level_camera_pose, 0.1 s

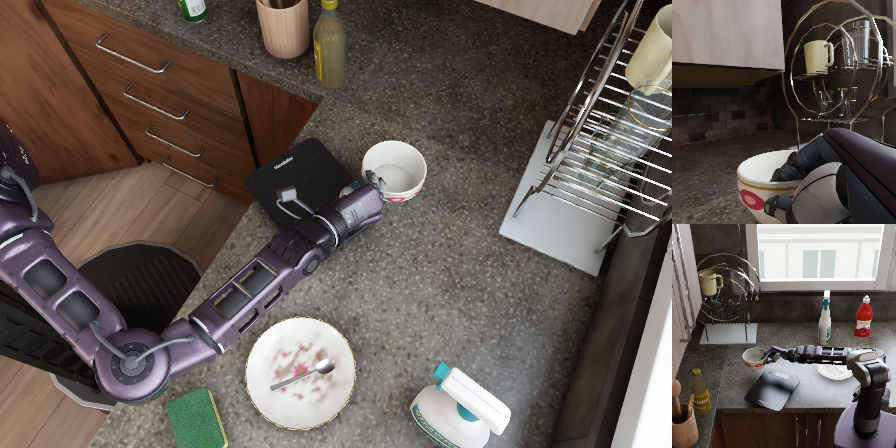R 41 777 460, 14 57 81, 92 -37 10, 0, tips 14 33 104, 20 45 105, 6 41 104, -8 35 47, -18 35 43. Camera 865, -1 90 44, 100 1 0
R510694365514557581592463510000t500500500i500500500m500500500r500500500l500500500

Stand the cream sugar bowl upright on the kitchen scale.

R495694364504557582590462522000t502526486i496483492m497491495r500499501
